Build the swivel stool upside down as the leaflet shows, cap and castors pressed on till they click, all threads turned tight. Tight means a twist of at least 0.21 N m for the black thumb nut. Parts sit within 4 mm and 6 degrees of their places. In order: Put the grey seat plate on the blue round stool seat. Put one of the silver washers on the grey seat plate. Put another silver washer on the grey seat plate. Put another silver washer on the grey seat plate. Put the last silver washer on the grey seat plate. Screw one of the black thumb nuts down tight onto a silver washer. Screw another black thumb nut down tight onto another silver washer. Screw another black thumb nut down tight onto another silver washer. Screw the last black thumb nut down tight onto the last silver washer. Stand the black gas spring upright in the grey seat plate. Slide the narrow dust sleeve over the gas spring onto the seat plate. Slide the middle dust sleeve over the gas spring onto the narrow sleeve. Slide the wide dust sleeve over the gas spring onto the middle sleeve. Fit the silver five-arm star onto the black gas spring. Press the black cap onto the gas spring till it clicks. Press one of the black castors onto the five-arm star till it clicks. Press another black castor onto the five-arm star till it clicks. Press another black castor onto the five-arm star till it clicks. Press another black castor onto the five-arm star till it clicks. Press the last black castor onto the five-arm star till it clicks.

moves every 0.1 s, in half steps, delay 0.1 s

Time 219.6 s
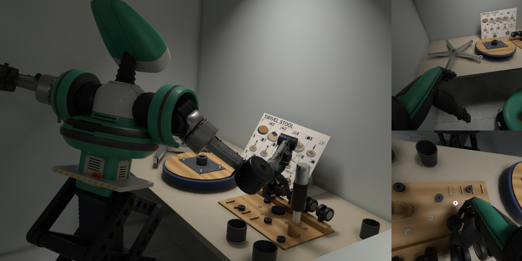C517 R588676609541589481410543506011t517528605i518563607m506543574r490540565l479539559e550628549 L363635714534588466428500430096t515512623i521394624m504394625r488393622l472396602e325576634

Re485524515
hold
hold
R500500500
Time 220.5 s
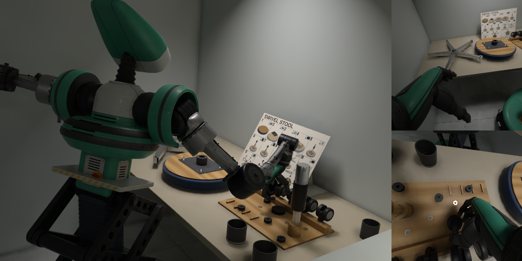C517 R588676609540590480410542508013t517527606i517567607m506543574r490540566l479539560e547633553 L363635714534588466428500430096t515512623i521394624m504394625r488393622l472396602e325576634

R481518489511528523500e503494478
R461520474511532527500e495494448
R454518470514536529500e493492440
R465514484514536529500e496488452
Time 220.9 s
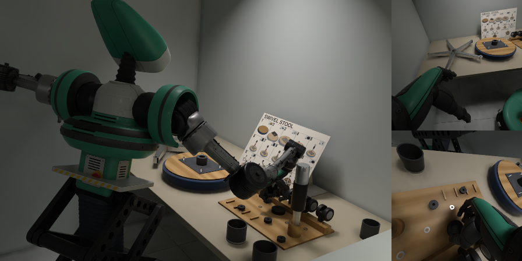C517 R583681607521596481408526528013t517527606i517567607m506543574r490540566l479539560e547632548 L363635714534588466428500430096t515512623i521394624m504394625r488393622l472396602e325576634

R476512497513534527500e498488470
R484516505511530525500e495498484
R490516505509522518500
R492520502505510510500
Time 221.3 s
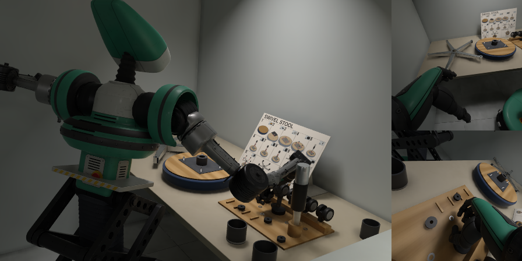C517 R577684606498599487415505552013t517527606i517567607m506543574r490540566l479539560e546630541 L363634714534588466428500430096t515512623i521394624m504394625r488393622l472396602e324576634

R496514502502504504500
R498508502
hold
hold
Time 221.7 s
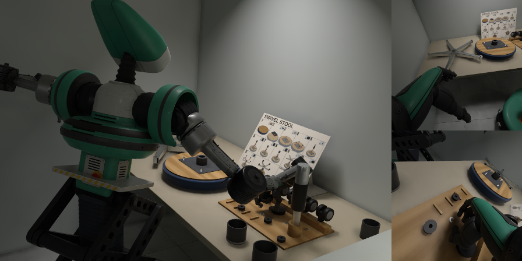C517 R575687606493599489418500557013t517527606i517567607m506543574r490540566l479539560e545632541 L363635714534588466428500430096t515512623i521394624m504394625r488393622l472396602e325576634

hold
R490510501
R482522501
R484528501
R492526500
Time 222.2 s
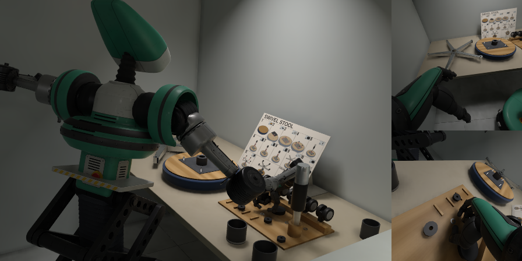C517 R573689606493599489417500556013t517527606i517567607m506543574r490540566l479539560e544633541 L363635714534588466428500430096t515512623i521394624m504394625r488393622l472396602e325576634

R498516498
hold
R500500500
hold
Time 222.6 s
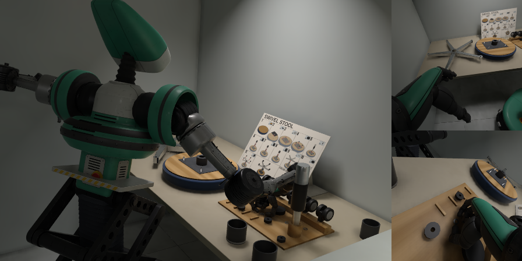C517 R572693606493599489417500556013t517527606i517567607m506543574r490540566l479539560e543634541 L363634714534588466428500430096t515512623i521394624m504394625r488393622l472396602e325576634

hold
hold
R500502500
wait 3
R500502500t500505500i500496500
hold
Ri500495500
Ri500495500
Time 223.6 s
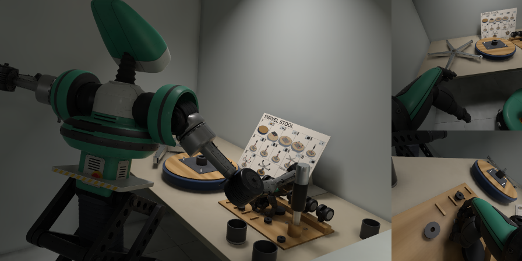C517 R572693606493599489417500556008t517531606i518564607m506543574r490540566l479539560e543634541 L363635714534588466428500430096t515512623i521394624m504394625r488393622l472396602e325576634

hold
Rt500502500i500495500
Rt500503500i500495500
hold
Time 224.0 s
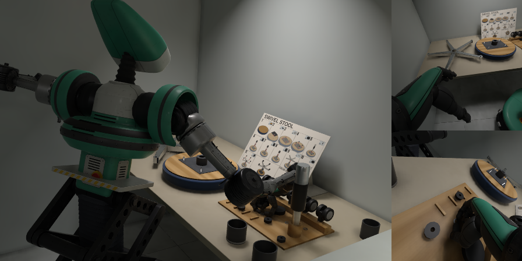C517 R572693607493599489417500556003t517533606i518559608m506543574r490540566l479539560e543634541 L363635714534588466428500430096t515512623i521394624m504394625r488393622l472396602e325576634

Rt500499500i500499500l500500499
Rt501502498i501497498m500500498r500500498l500500498
Rt501503498m500500497r500500497l501500497
Rt500504498i500496498m500500497r500500497
Rt500503499m500500497r500500497l501501497
Rm500500497r500500497
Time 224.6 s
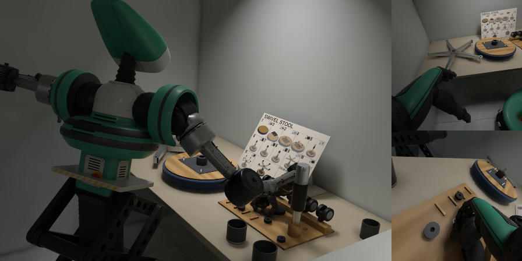C517 R572693607493599489417500556003t518533606i518558608m506544571r490540563l479539557e543634541 L363635714534588466428500430096t515512623i521394624m504394625r488393622l472396602e325576634

Rm500500497r500500497l500500498
R500494500m500500497r500501497l500500498
R498484500
R494472508i501496498m500500497l500501498
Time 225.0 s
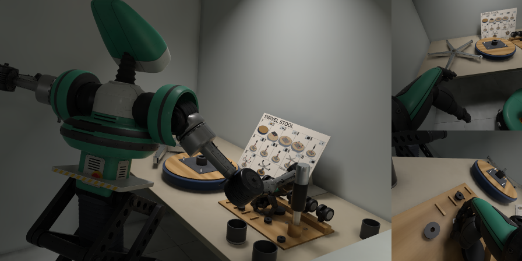C517 R572693607493599489417500556003t518533606i518558608m506544567r490540560l479540554e543634541 L363635714534588466428500430096t515512623i521394624m504394625r488393622l472396602e325576634

R489462519500502500500m500501498r500501499
R482448537500506500500t500502499i500497499m500501500l500501500
R473432559500510500500m500500502r500501501
R462420578500512502500l500500502
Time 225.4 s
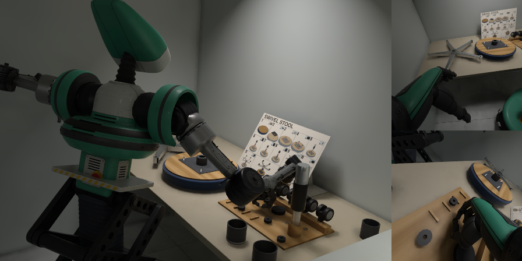C517 R570685611493599489418500558003t518533607i518558608m506544565r490541558l478541553e544633541 L363634714534588466428500430096t515512623i521394624m504394625r488393622l472396602e325576634

R457418590500516502500m500500502r500500502
R451426599500518502500
R449438607500518500500
R446454615502520500500
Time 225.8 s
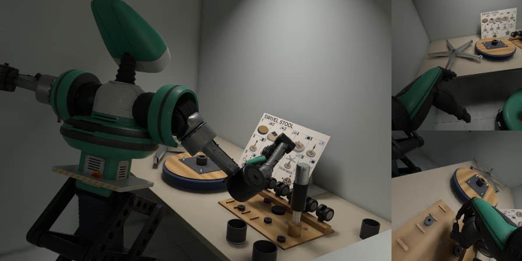C517 R561669629492599490425500566003t518533607i518558608m506544567r490542560l478541555e546634550 L363634714534588466428500430096t515512623i521394624m504394625r488393622l472396602e325576634

R444466619502520502500t500503498i501496498
R444480621502520502500i501495498m500500499r500500499l501500499
R444490623500518500500t500504498
R442498623502518500500m500500498r499501498l500500498
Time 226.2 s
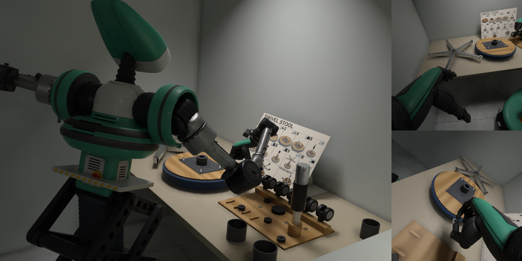C517 R549661654490599491435500576003t518533606i518558608m506544567r490542560l478541554e545636567 L363635714534588466428500430096t515512623i521394624m504394625r488393622l472396602e325576634

R442502623502518500500i501495497
R442508623502518500500m500500498
R442512625502520500500r500500499
R442516623502522500500
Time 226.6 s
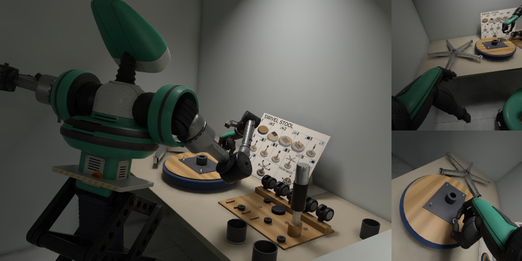C517 R537660680489599492445501584003t517533607i518558608m506544565r490542558l478541553e540635587 L363635714534588466428500430096t515512623i521394624m504394625r488393622l472396602e325576634

R444522623502524500500
R446526617502522500500
R451530607502520498500
R462530582502514498500
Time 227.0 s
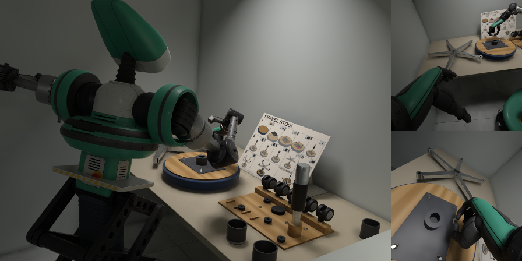C517 R525664706487599494459501591003t517533607i518558608m506544564r490542558l478541552e530629606 L363635714534588466428500430096t515512623i521394624m504394625r488393622l472396602e325576634

R476532549502510498500
R491526520
R498516506
Rt500503498
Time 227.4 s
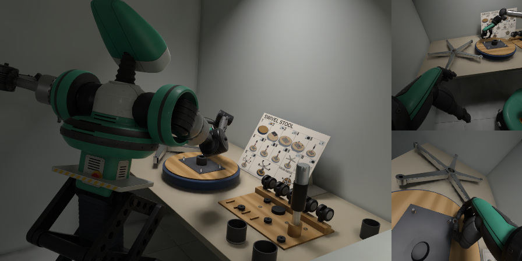C517 R519670718488599495466501594003t517533607i518558608m506544564r490542558l478541552e522624616 L363635714534588466428500430096t515512623i521394624m504394625r488393622l472396602e325576634

Rt500502499i500496498m500500501r500500501l501500501
Rm500500502
Rm500500503r500499502l501500502
hold
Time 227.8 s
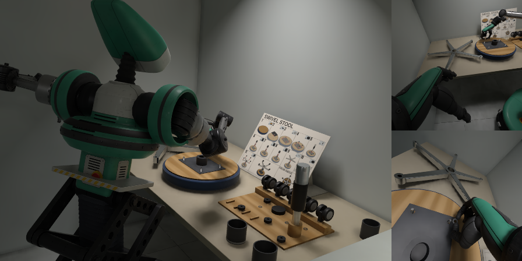C517 R519670718488599495466500594003t517533607i518558608m506544565r490542559l479541553e522624616 L363635714534588466428500430096t515512623i521394624m504394625r488393622l472396602e325576634

hold
hold
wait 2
R494508500
R488516503
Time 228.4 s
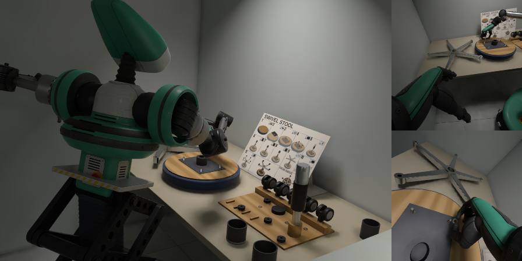C517 R519670718488599495466500594003t517533607i518558608m506544567r490541560l479541554e522624616 L363635714534588466428500430096t515512623i521394624m504394625r488393622l472396602e325576634

R488520503
R492516502
R496510500
hold
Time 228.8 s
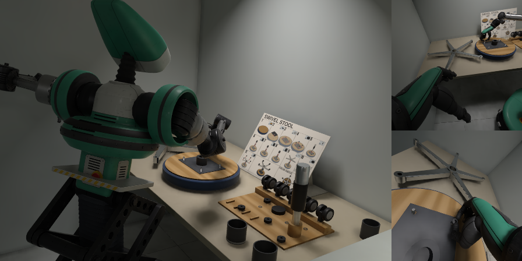C517 R517674719488599495466500594003t517533607i518558608m506544567r490541560l479541554e521625616 L363635714534588466428500430096t515512623i521394624m504394625r488393622l472396602e325576634

hold
hold
R502502500
R502506500
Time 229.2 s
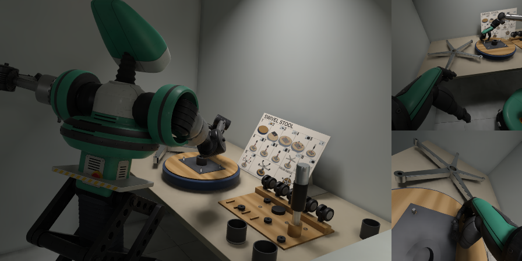C517 R517674719488599495466500594003t517533607i518558608m506544567r490541560l479541554e520625616 L363635714534588466428500430096t515512623i521394624m504394625r488393622l472396602e325576634

R500510500
R500510500
R498514500
R500500500
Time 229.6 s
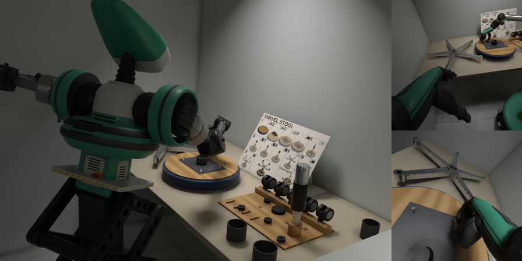C517 R517676719488599496466500594003t517533607i518557608m506544567r490541560l479541554e520625616 L363634714534588466428500430096t515512623i521394624m504394625r488393622l472396602e325576634

hold
hold
hold
hold
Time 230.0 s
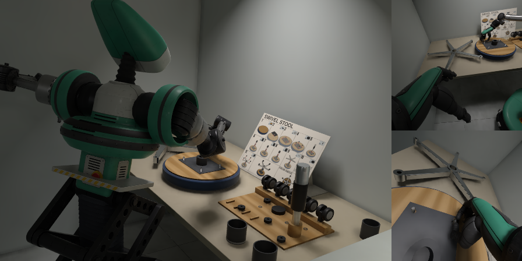C517 R517675719488599495466500594003t518533607i518557608m506544567r490541560l479541554e520625616 L363635714534588466428500430096t515512623i521394624m504394625r488393622l472396602e325576634

hold
R500488500
R502478498
R508472498502502502500
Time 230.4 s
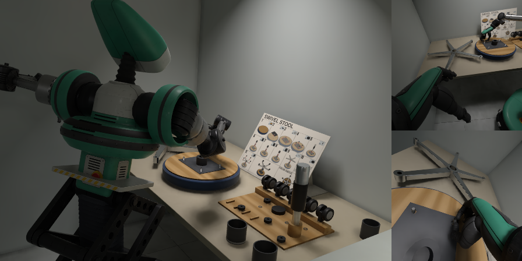C517 R517674719488599495466500594003t517533607i518557608m506544567r490541560l479541554e520625616 L363635714534588466428500430096t515512623i521394624m504394625r488393622l472396602e325576634

R514476495
R512484495
hold
hold
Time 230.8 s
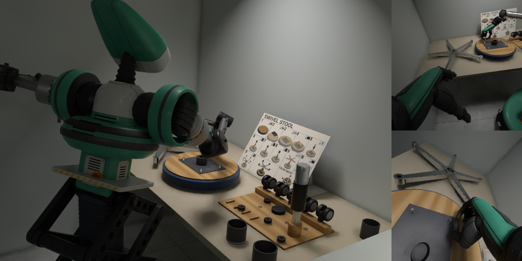C517 R519670718487599496466499594003t517533607i518557608m506544567r490541560l479541554e522625615 L363634714534588466428500430096t515512623i521394624m504394625r488393622l472396602e325576634

hold
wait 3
R508504506500500496500
R519510515502500492500
R531520522505500486500
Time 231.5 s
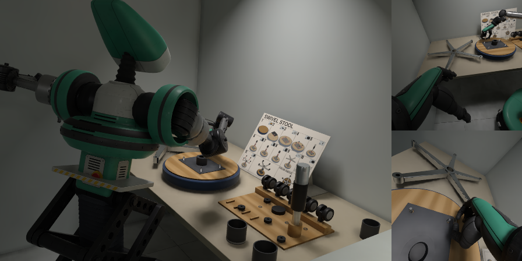C517 R520671719489599496466500594003t517533607i518557608m506544567r490541560l479541554e522624616 L363634714534588466428500430096t515512623i521394624m504394625r488393622l472396602e325576634

R539526526507500482500
R531526520505500486500
R517522511502500492500t500503498
R506514504i501497498
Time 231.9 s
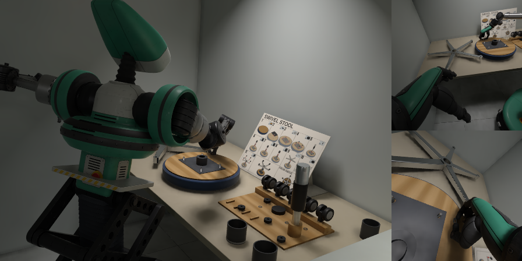C517 R527676724499600499466500594003t517533607i518557608m506544567r490541560l479541554e520619620 L363635714534588466428500430096t515512623i521394624m504394625r488393622l472396602e325576634

Ri501497499
R500500500t500502499
hold
Ri500497498
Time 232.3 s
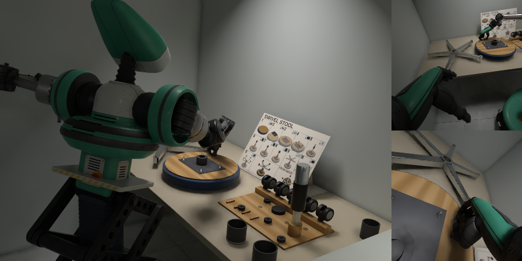C517 R527677724500600499466501594003t517534606i519558609m506544567r490541560l479541554e519617622 L363635714534588466428500430096t515512623i521394624m504394625r488393622l472396602e325576634

hold
hold
R500500500
R500504500
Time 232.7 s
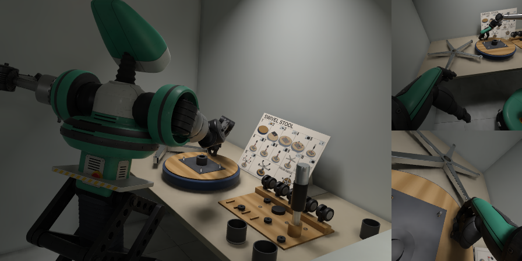C517 R527677724500600499466501594003t517533607i518558608m506544567r490541560l479541554e519617622 L363635714534588466428500430096t515512623i521394624m504394625r488393622l472396602e325576634

R500506500
R500506500
R500506500
R500508500
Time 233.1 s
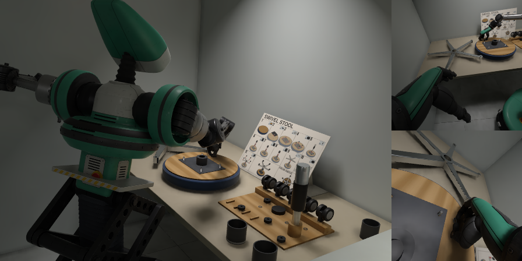C517 R527678724500600499466500594003t517533607i518558608m506544567r490541560l479541554e519617622 L363635714534588466428500430096t515512623i521394624m504394625r488393622l472396602e325576634

R500510498
R500500500
hold
hold
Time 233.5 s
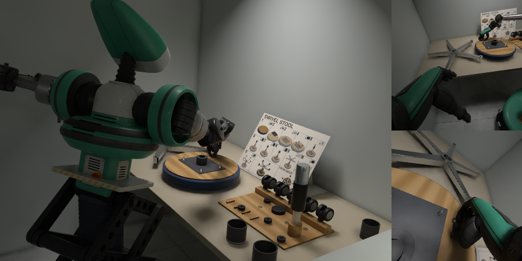C517 R527679724500600500466500594003t517533606i518557608m506544567r490541560l479541554e519616622 L363635714534588466428500430096t515512623i521394624m504394625r488393622l472396602e325576634

hold
R500500498
hold
hold
Rt500501500i500499500
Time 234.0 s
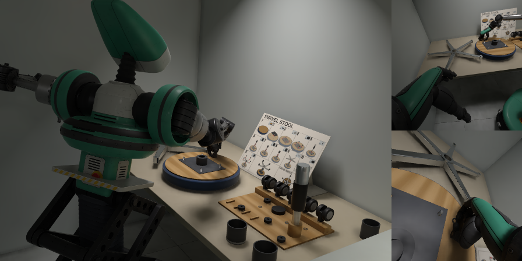C517 R527679724500600499466500594003t517533606i518557608m506544567r490541560l479541554e519616622 L363635714534588466428500430096t515512623i521394624m504394625r488393622l472396602e325576634

Rt500499500i500501500
hold
Rt500498500i500503500
Rt500497500
Rt500494500i499507500m500500501r500500501
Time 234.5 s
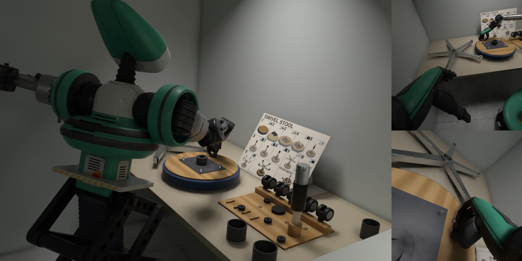C517 R527679724500600499466500594004t517532606i519558608m506544568r490541560l479541554e519616622 L363635714534588466428500430096t515512623i521394624m504394625r488393622l472396602e325576634

Rt500494501i499509500m500500503r500500502l500499502
Rt499496500i498509500m500499505l500499504
Ri499506500r500500502l500499504
Rt500499500i500501500m500500503r500500502
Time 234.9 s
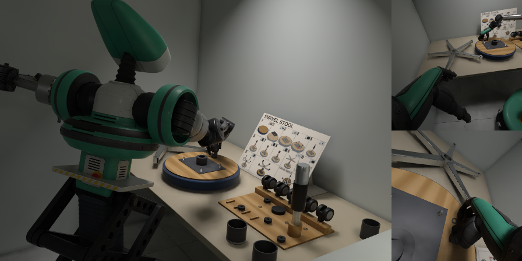C517 R527679724500600499466500594015t517526607i517568607m506544571r490541562l479540557e519616622 L363635714534588466428500430096t515512623i521394624m504394625r488393622l472396602e325576634

Rt500501500r500499504
R500498500t501503499i501496499m500501500r500499501l501500500
Rt500504499m500500497r500500497l501500497
Ri500497499r500500497
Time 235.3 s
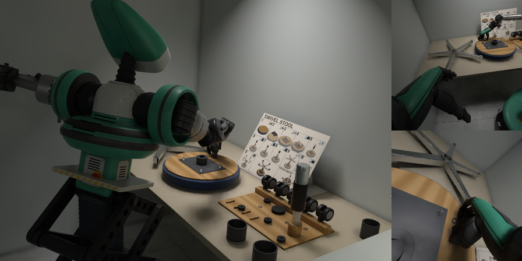C517 R527679724500600499466501594014t517527606i517568607m506544573r490540565l479539559e519616622 L363635714534588466428500430096t515512623i521394624m504394625r488393622l472396602e325576634

Rt500502500i500498500m500500497r500500497
Rt500498501i499501501m500500503r500500502l500500502
Rt500497501r500500502
R500490498r500500502
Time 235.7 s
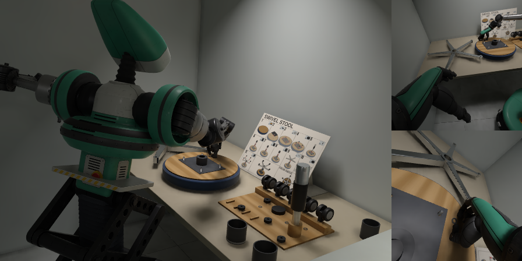C517 R527679724500600499466501594010t517529606i518565607m506544571r490540562l479539557e519616622 L363635714534588466428500430096t515512623i521394624m504394625r488393622l472396602e325576634

R500480498r500500502l500500502
R500476498r500500502
R500476500
R500486500
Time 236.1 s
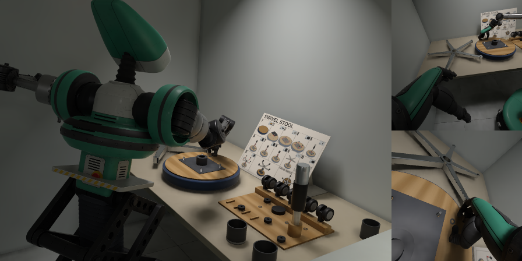C517 R527676724500600499466500594013t517527606i517567607m506544574r490540565l479539560e520618621 L363635714534588466428500430096t515512623i521394624m504394625r488393622l472396602e325576634

R500494500
hold
hold
R500496498500506500500
R500494498500510500500
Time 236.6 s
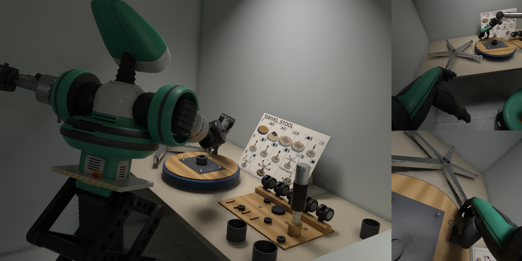C517 R527674724500600499466500594013t517527606i517567607m506544574r490540566l479539560e520618621 L363635714534588466428500430096t515512623i521394624m504394625r488393622l472396602e325576634

R502494494500518500500
R502492492502524500500
R500494492502528500500
R500496494500526500500
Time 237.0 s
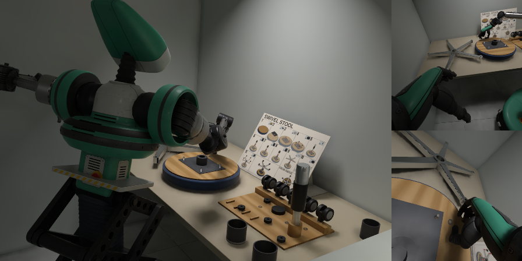C517 R527673723500600500478500598013t517527606i517567607m506544574r490540566l479539560e522623617 L363635714534588466428500430096t515512623i521394624m504394625r488393622l472396602e325576634

R500502496500518500500
R502508496
R502508498500502500500
R500504498
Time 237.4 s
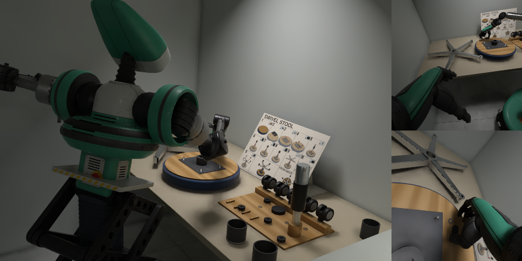C517 R528673722500600501491499600013t517527606i517567607m506544574r490540566l479539560e522627614 L363635714534588466428500430096t515512623i521394624m504394625r488393622l472396602e325576634

hold
hold
hold
R496510506498500500500
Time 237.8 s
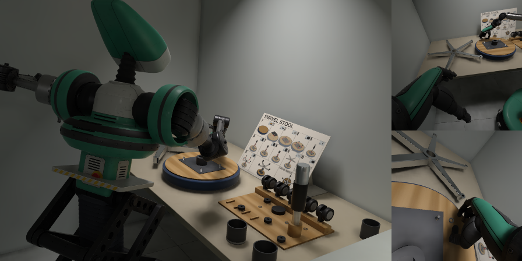C517 R528674722500600501492499600013t517527606i517567607m506544574r490540566l479539560e522627614 L363635714534588466428500430096t515512623i521394624m504394625r488393622l472396602e325576634

R493522510
R492526508
R496522504500502498500
R500512502
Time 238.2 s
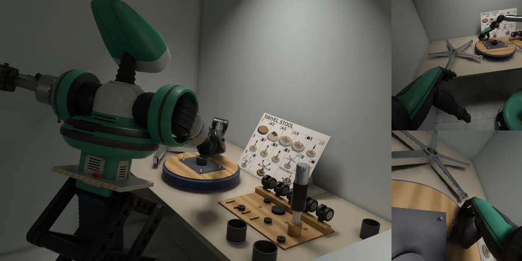C517 R526678723500600499492501600013t517527606i517567607m506544574r490540566l479539560e520626616 L363635714534588466428500430096t515512623i521394624m504394625r488393622l472396602e325576634

R500504500
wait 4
R500502500i500500501
hold
hold
hold
Rt500505500i500495500
hold
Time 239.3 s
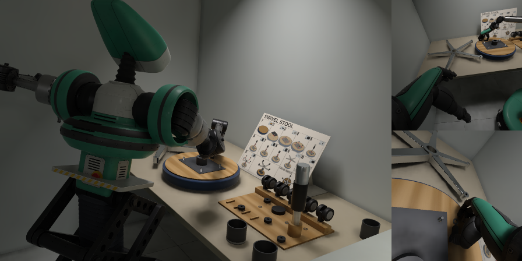C517 R526679724501600500492500600013t517527606i517566607m506544574r490540566l479539560e520625616 L363635714534588466428500430096t515512623i521394624m504394625r488393622l472396602e325576634

Ri501495500
Ri501495500
Rt500502500
Ri500496500
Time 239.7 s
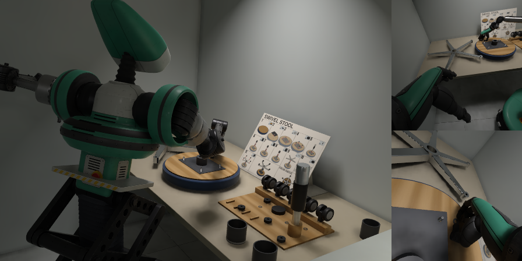C517 R526679723501600500492500600005t517532606i518560607m506544574r490540566l479539560e520625616 L363635714534588466428500430096t515512623i521394624m504394625r488393622l472396602e325576634

Rt500503500i500496501
Rt501499500i499500500
Rt501502498i500498498m500500499r500500499l500500498
Rt501503498i501497498m500500497r500500497l501500497
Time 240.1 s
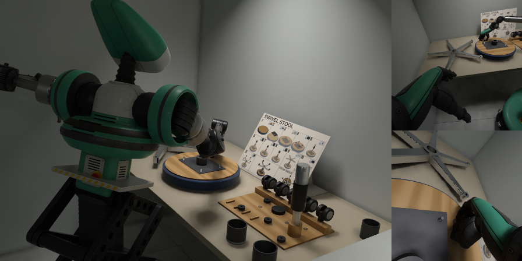C517 R526679724501600500492500600003t517532607i518558608m507544574r490540566l479539560e520625616 L363635714534588466428500430096t515512623i521394624m504394625r488393622l472396602e325576634

Rt500504498
Rm500500497r500500497l501501497
Rm500500497r500500497
Rm500500497r500500497l500500498
